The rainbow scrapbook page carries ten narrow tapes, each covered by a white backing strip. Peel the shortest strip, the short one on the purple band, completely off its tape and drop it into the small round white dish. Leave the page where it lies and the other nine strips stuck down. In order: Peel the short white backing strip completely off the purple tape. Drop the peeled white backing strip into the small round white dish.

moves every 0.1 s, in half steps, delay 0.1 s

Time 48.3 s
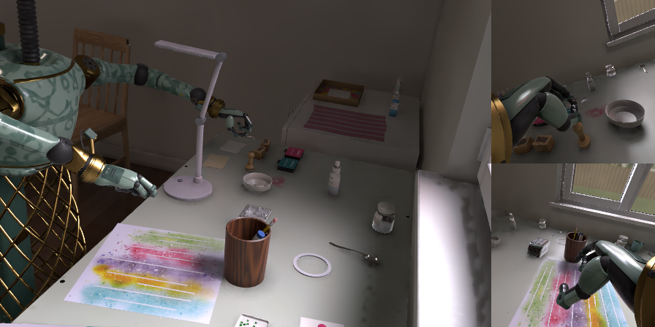C525 R453642497533580551591488461035t513507593i512571594m505537562e370586467 L515653616538580454408535485000t514465591i516457592m505462553e425621651

L542524443484482526500
L527528438482486527500
L512532436480490527500
L498530441481494525500
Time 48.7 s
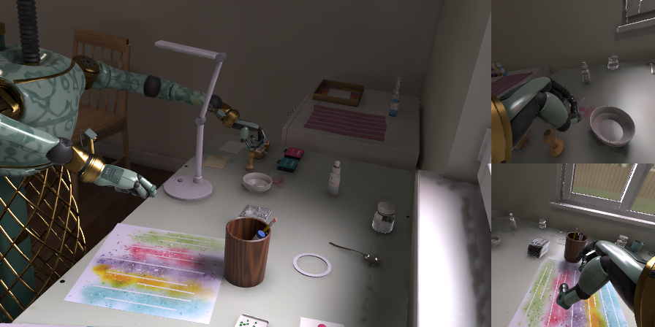C525 R453641496533579551591487461035t513507593i512571594m505537562e370586467 L522660603526580445405512472000t514465591i516457592m505462553e435624638

L490528447483498523500
L486524458486498518500
L484518467489498513500
L484514477492500510500
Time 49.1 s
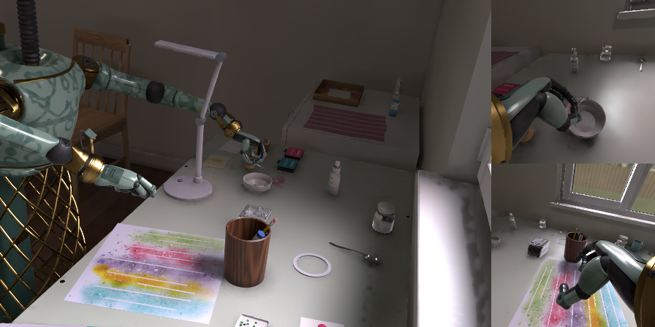C525 R453641496533579551591487461035t513507593i512571594m505537562e370586467 L520665593516576437405495470000t514465591i516457592m505462553e438626632

L489508486496502507500
L492502494
hold
hold
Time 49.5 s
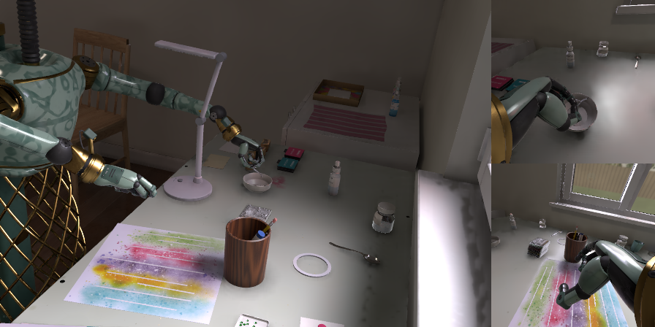C525 R453641496533579551591487461035t513507593i512571594m505537562e370586467 L519666591513575435405492471000t514465591i516457592m505462553e438626631

hold
hold
hold
L493498497
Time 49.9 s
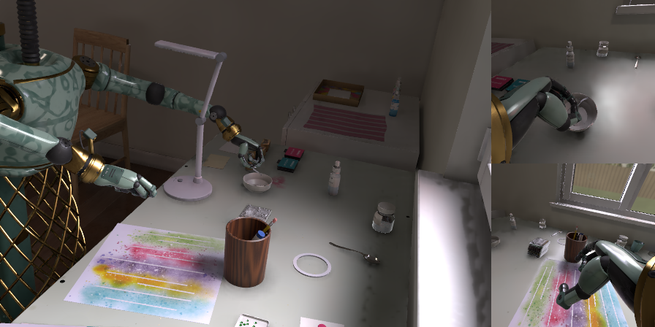C525 R453641496533579551591487461035t513507593i512571594m505537562e370586467 L519666591513575436405492471000t514465591i516457592m505462553e438626631

hold
hold
hold
hold
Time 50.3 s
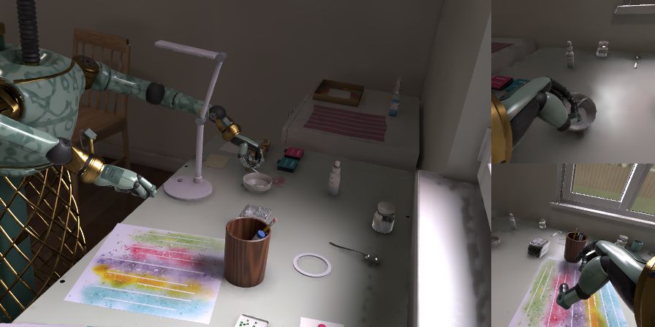C525 R453641496533579551591487461035t513507593i512571594m505537562e370586467 L519666591513575435405492470000t514465591i516457592m505462553e438626632

hold
hold
hold
hold
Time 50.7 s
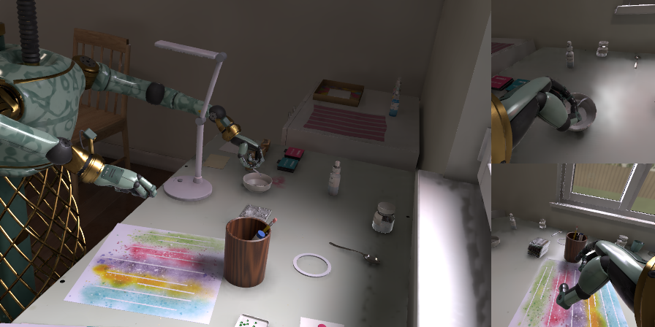C525 R453641496533579551591487461035t513507593i512571594m505537562e370586467 L519666591513575436405492470000t514465591i516457592m505462553e438626632

hold
hold
hold
hold
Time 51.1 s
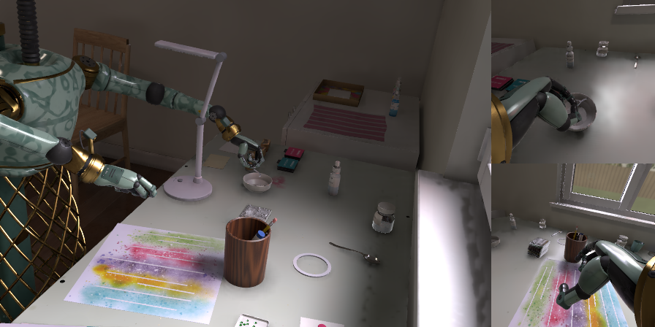C525 R453641496533579551591487461035t513507593i512571594m505537562e370586467 L519666591513575436405492470000t514465591i516457592m505462553e438626632

hold
hold
hold
hold
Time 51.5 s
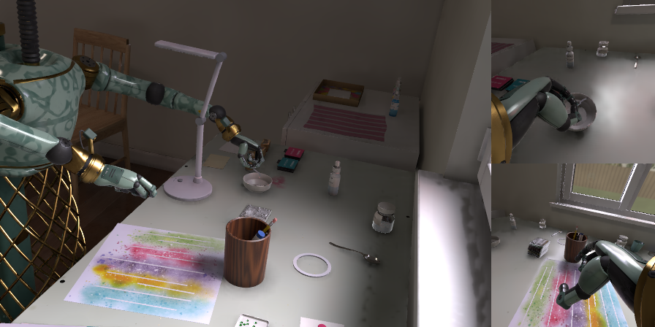C525 R453641496533579551591487461035t513507593i512571594m505537562e370586467 L519666591513575436405492470000t514465591i516457592m505462553e438626632

hold
hold
hold
hold
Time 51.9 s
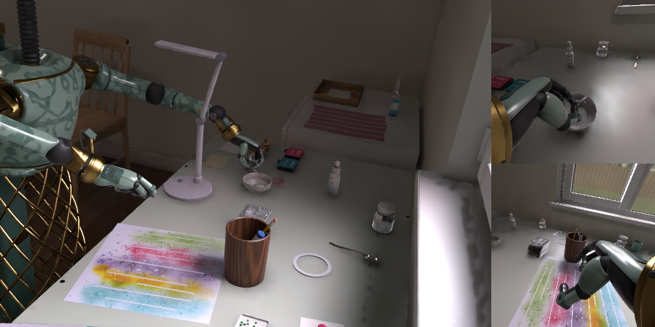C525 R453641496533579551591487461035t513507593i512571594m505537562e370586467 L519666591513575436405492470000t514465591i516457592m505462553e438626632

hold
hold
hold
hold
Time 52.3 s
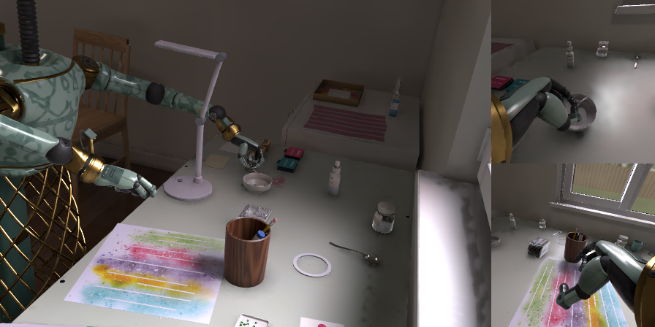C525 R453641496533579551591487461035t513507593i512571594m505537562e370586467 L519666591513575436405492470000t514465591i516457592m505462553e438626632

hold
hold
hold
hold
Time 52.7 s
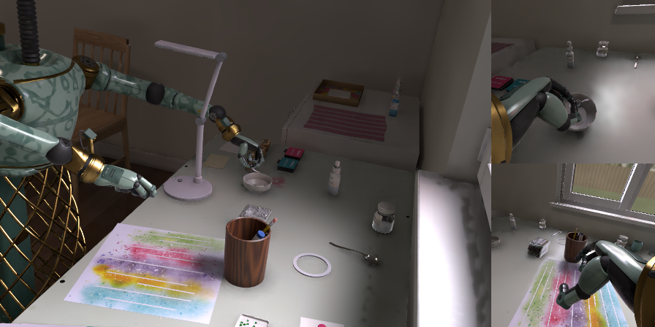C525 R453641496533579551591487461035t513507593i512571594m505537562e370586467 L519666591513575436405492470000t514465591i516457592m505462553e438626632

hold
hold
hold
hold
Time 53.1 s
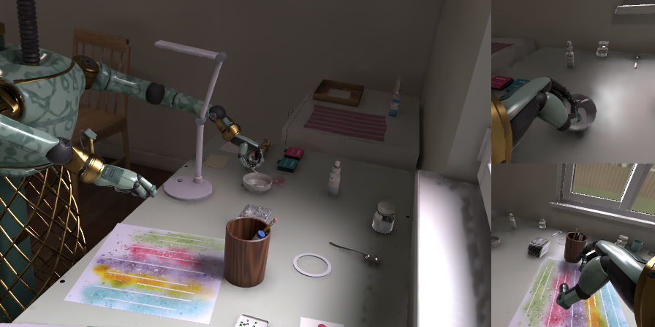C525 R453641496533579551591487461035t513507593i512571594m505537562e370586467 L519666591513575436405492470000t514465591i516457592m505462553e438626632

hold
hold
hold
hold
L507512503
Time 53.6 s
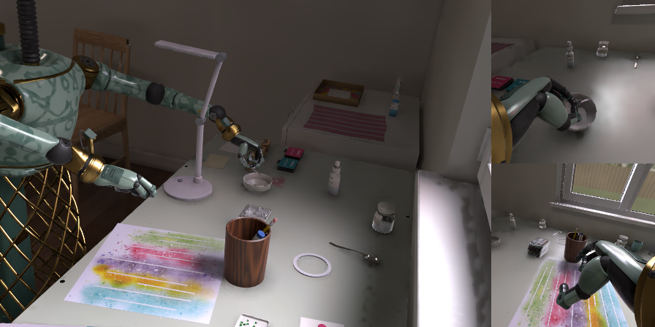C525 R453641496533579551591487461035t513507593i512571594m505537562e370586467 L519666591513575436405492470000t514465591i516457592m505462553e438626632

L518526506
L515528505
L507522503
L498510500t501499498i500501498m500500502
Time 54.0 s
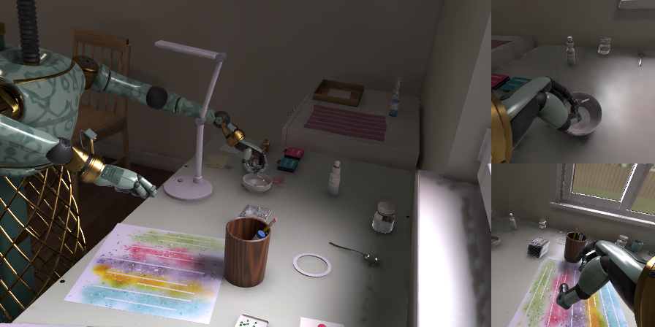C525 R453642496533579551591488461035t513507593i512571594m505537562e370586467 L523672592513575435405491471000t514465591i516457592m505462553e440628623

Lt501505500i499494500m500501506
Lt501510500i498489500
Lt500510501i498489501m500500505
Lt500507500m500500502
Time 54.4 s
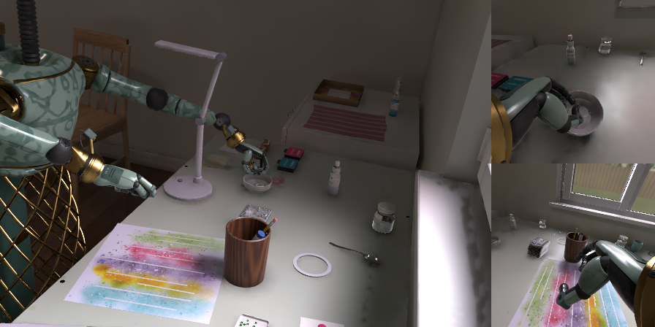C525 R453641496533579551591487461035t513507593i512571594m505537562e370586467 L523672592513575435405492471005t515473591i515448591m505463559e440628623

Lm500500502
Lm500500503
L494498499
hold
hold
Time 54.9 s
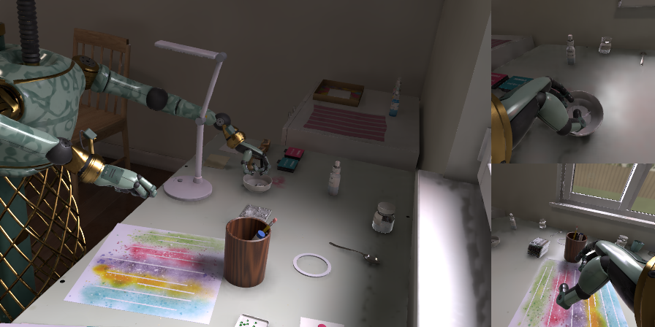C525 R453641496533579551591487461035t513507593i512571594m505537562e370586467 L523672592513575435405492471009t514476590i514445592m505463562e440628623

hold
hold
L492498500
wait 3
L493482504t500502500i500499499
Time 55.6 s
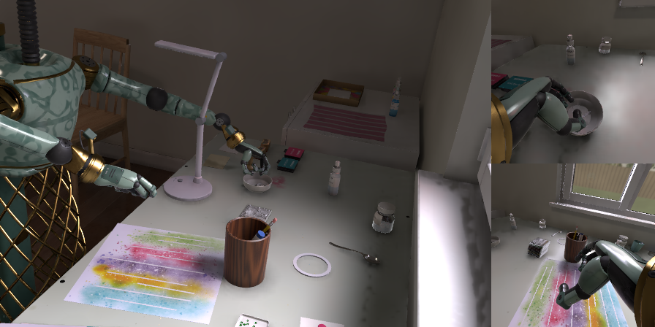C525 R453641496533579551591487461035t513507593i512571594m505537562e370586467 L523672592513575435405492471009t514476590i514445592m505463562e440628623

L489466507t500504500i500496499
L487452513t499508500i499492499
L481446523t499504500i499496500
L475442535t499509501i499490501
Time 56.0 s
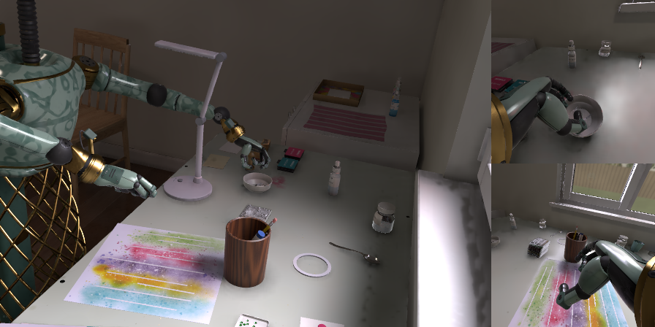C525 R453641496533579551591488461035t513507593i512571594m505537562e370586467 L521665594514575436405492470017t514481590i514440591m505463562e438624632

L471444542t499513506i499484509
L469454542t499517510i499486510e477488542
L472464539
L478476530t500507505i500496503
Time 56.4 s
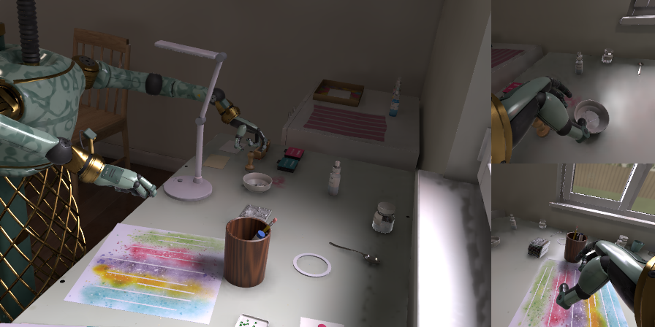C525 R453641497533579551591487461035t513507593i512571594m505537562e370586467 L516654603514575436405492470040t513496598i513424600m505463562e433621643

L484484520
L490492511
hold
hold
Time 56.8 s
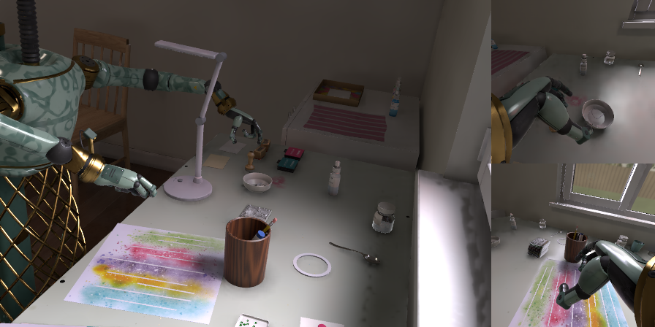C525 R453641497533579551591488461035t513507593i512571594m505537562e370586467 L513651607513575436405492470045t513500601i512421602m505463562e431620645

hold
hold
L498498500
L500500500
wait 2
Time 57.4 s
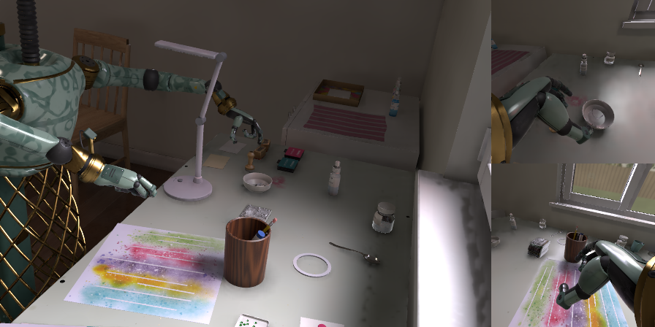C525 R453641497533579551591487461035t513507593i512571594m505537562e370586467 L514651607513575435405491471045t513500601i512421602m505463562e432620645

hold
hold
hold
hold
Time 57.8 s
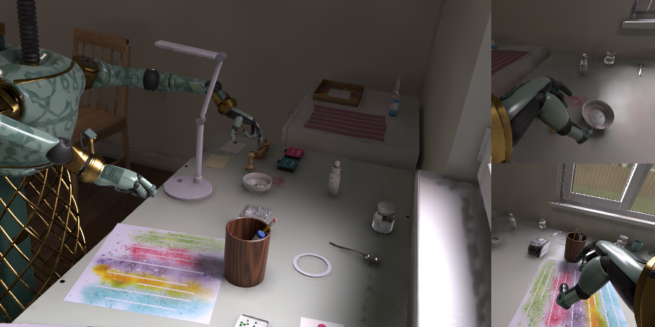C525 R453641497533579551591487461035t513507593i512571594m505537562e370586467 L514651607513575435405492470045t513500601i512421602m505463562e432620645

hold
hold
hold
hold
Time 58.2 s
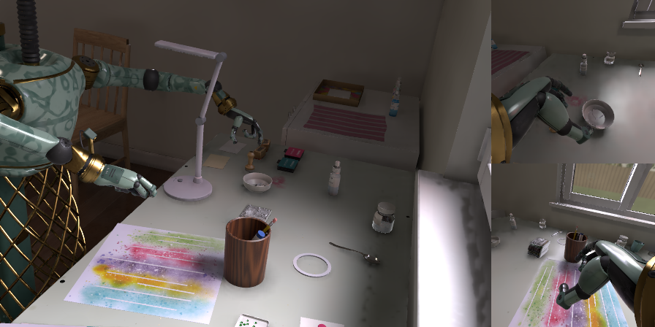C525 R453641497533579551591487461035t513507593i512571594m505537562e370586467 L514651607513575435405492470045t513500601i512421602m505463562e432620645

done
